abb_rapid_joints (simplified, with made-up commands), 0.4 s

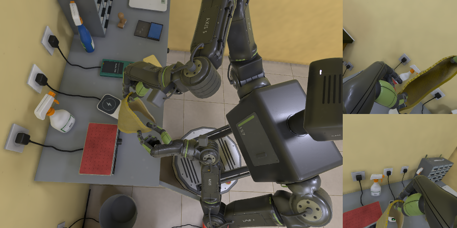R joints -22 147 56 111 93 -92 131, 463 -211 387, 44 7 -90, 42 -90 13, 0, tips 14 38 125, 17 52 126, 6 45 63, -10 43 56, -22 42 51. L joints 41 2 -60 124 -14 -77 127, 436 -147 238, 40 -90 -17, -91 -41 1, 12, tips 16 -28 124, 16 -67 125, 6 -43 74, -10 -40 66, -21 -39 59. Torso joints 343. Camera 471 17 861, -21 -29 -93, -94 31 11
T_ROB_R: MoveAbsJ [-22.1,147.0,55.8,110.9,93.1,-91.8,131.0], v10, fine, tool0;
T_ROB_R: g_MoveTo 0.0;
T_ROB_R: Set_thumb [14.2,38.3,125.4];
T_ROB_R: Set_index [16.5,52.4,125.9];
T_ROB_R: Set_middle [6.1,44.9,62.6];
T_ROB_R: Set_ring [-10.4,43.0,55.9];
T_ROB_R: Set_little [-21.8,41.8,50.9];
T_ROB_L: MoveAbsJ [41.3,2.2,-59.7,124.4,-13.7,-77.4,127.4], v10, fine, tool0;
T_ROB_L: g_MoveTo 12.5;
T_ROB_L: Set_thumb [15.5,-27.8,124.4];
T_ROB_L: Set_index [15.5,-67.1,125.3];
T_ROB_L: Set_middle [6.2,-43.4,74.2];
T_ROB_L: Set_ring [-9.7,-40.2,65.7];
T_ROB_L: Set_little [-21.3,-39.2,59.4];
Set_torso [342.6];

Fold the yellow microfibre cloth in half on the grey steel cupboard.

T_ROB_R: Set_thumb [16.5,54.7,119.9];
T_ROB_R: Set_index [19.0,37.2,120.6];
T_ROB_R: Set_middle [6.1,44.9,62.5];
T_ROB_R: Set_ring [-10.7,43.3,55.6];
T_ROB_R: Set_little [-21.4,41.7,50.9];
T_ROB_L: MoveAbsJ [41.1,1.6,-60.2,124.6,-14.3,-77.9,127.3], v20, fine, tool0;
T_ROB_L: g_MoveTo 3.4;
T_ROB_L: Set_thumb [15.1,-34.3,124.4];
T_ROB_L: Set_index [15.6,-60.8,125.3];
T_ROB_L: Set_middle [6.2,-43.4,74.3];
T_ROB_L: Set_ring [-9.7,-39.6,65.7];
T_ROB_L: Set_little [-21.0,-39.0,60.1];
